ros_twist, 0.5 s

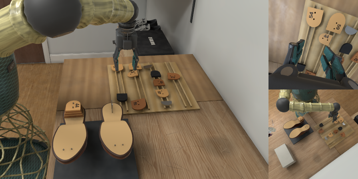R 646 89 91, -1 -1 -100, 99 17 -1, 63. Base. Camera 694 -889 655, -1 82 -58, 100 3 3

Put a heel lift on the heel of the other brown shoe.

twist: {linear: {x: 0.063, y: 0.151, z: -0.047}, angular: {x: 0.00, y: 0.00, z: 0.00}}
gripper: {position: 0.063}
cmd_vel: {linear: {x: 0.000, y: 0.000}, angular: {z: 0.000}}
